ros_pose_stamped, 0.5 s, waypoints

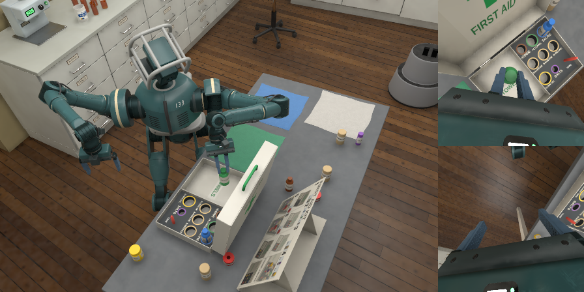R 406 -255 229, 0 0 -100, 0 100 0, 110. L 438 218 179, 50 4 -87, 7 -100 -1, 24. Base. Camera 1366 211 1343, -67 0 -74, 8 99 -8
right_pose: {position: {x: 0.4058, y: -0.2548, z: 0.2286}, orientation: {x: 0.000, y: 1.000, z: 0.000, w: 0.000}}
right_gripper: {position: 0.1100}
left_pose: {position: {x: 0.4383, y: 0.2184, z: 0.1793}, orientation: {x: -0.966, y: -0.032, z: -0.258, w: 0.013}}
left_gripper: {position: 0.0239}
base: {forward: 0.0000, left: 0.0000, turn_left: 0.000}

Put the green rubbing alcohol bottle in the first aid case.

right_pose: {position: {x: 0.4057, y: -0.2548, z: 0.2285}, orientation: {x: 0.000, y: 1.000, z: 0.000, w: 0.000}}
left_pose: {position: {x: 0.5971, y: 0.1568, z: 0.1404}, orientation: {x: -0.965, y: -0.025, z: -0.262, w: 0.009}}
left_gripper: {position: 0.0197}
